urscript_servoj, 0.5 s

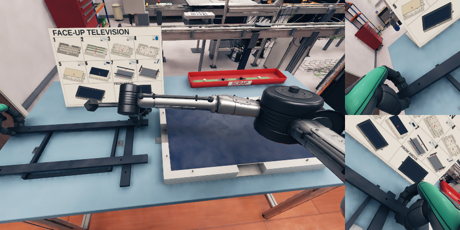R joints 80 13 -89 91 37 -82 83, 523 73 17, 2 0 -100, 100 -1 2, 21, tips 15 28 124, 24 64 125, 6 64 126, -10 40 61, -21 39 55. L joints 57 83 -63 86 84 -40 4, 528 503 17, 1 -1 -100, -100 0 -1, 21, tips 15 -28 124, 24 -64 125, 7 -64 125, -10 -40 60, -21 -40 55. Torso joints 259. Base. Head -6 40. Camera 132 -9 445, 69 -8 -72, -10 -99 1
servoj([1.3990, 0.2195, -1.5488, 1.5888, 0.6375, -1.4297, 1.4416]) # right
rq_move(199) # right
set_thumb([0.015, 0.028, 0.124]) # right
set_index([0.024, 0.064, 0.125]) # right
set_middle([0.006, 0.064, 0.126]) # right
set_ring([-0.010, 0.040, 0.061]) # right
set_little([-0.021, 0.039, 0.055]) # right
servoj([0.9998, 1.4410, -1.0973, 1.5063, 1.4674, -0.7046, 0.0686]) # left
rq_move(199) # left
set_thumb([0.015, -0.028, 0.124]) # left
set_index([0.024, -0.064, 0.125]) # left
set_middle([0.007, -0.064, 0.125]) # left
set_ring([-0.010, -0.040, 0.060]) # left
set_little([-0.021, -0.040, 0.055]) # left
set_torso([0.259])
set_base([0.000, 0.000, 0.0000])
set_head([-0.1056, 0.6940])

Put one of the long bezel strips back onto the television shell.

servoj([1.4680, 0.2754, -1.5034, 1.6603, 0.7157, -1.4807, 1.4079]) # right
rq_move(239) # right
set_thumb([0.017, 0.045, 0.119]) # right
set_index([0.023, 0.056, 0.123]) # right
set_middle([0.006, 0.056, 0.122]) # right
set_ring([-0.010, 0.040, 0.058]) # right
set_little([-0.021, 0.039, 0.052]) # right
servoj([1.0603, 1.4661, -1.0554, 1.5827, 1.4353, -0.8144, 0.1332]) # left
rq_move(239) # left
set_thumb([0.016, -0.044, 0.120]) # left
set_index([0.023, -0.055, 0.122]) # left
set_middle([0.006, -0.056, 0.122]) # left
set_ring([-0.010, -0.041, 0.057]) # left
set_little([-0.021, -0.040, 0.053]) # left
set_torso([0.260])
set_base([0.000, 0.000, -0.0001])
set_head([-0.1039, 0.6913])
